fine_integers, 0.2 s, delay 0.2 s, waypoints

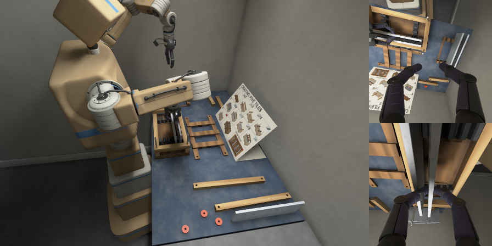R 322 3 143, 8 34 -94, -98 22 -1, 3, tips 0 -9 145, 0 11 146. L 386 204 394, 0 0 -100, 0 100 0, 36, tips 0 27 146, 0 -26 146. Base. Camera 74 -737 821, 30 67 -68, 92 -39 2
32152,341,14327,-17741,22212,3140,326,0,-924,14514,0,1062,14564,38578,20429,39426,6,31390,-19,3636,0,2680,14620,0,-2615,14633,0,0,0

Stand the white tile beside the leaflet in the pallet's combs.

32131,322,14218,-17742,22208,3142,0,0,1551,13089,0,-2526,12170,38549,20429,39431,-88,31405,33,3636,0,2681,14625,0,-2625,14628,-1,2,-1
